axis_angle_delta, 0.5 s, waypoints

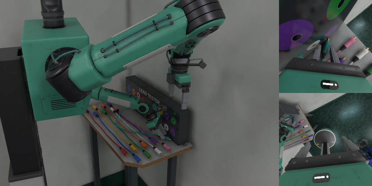R 490 -108 1220, 0 0 -100, 0 -100 0, 110. L 579 225 829, 46 -25 -85, -59 -80 -8, 31. Base. Camera 20 -1059 1738, 28 86 -42, 95 -31 0

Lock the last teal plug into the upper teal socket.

right position: 0.0 0.0 0.0; rotation: 0.49 -0.85 -0.19 0.1
left position: 0.0 0.0 -1.2; rotation: 0.98 -0.13 0.16 0.2
base: 0.0 0.0 0.0
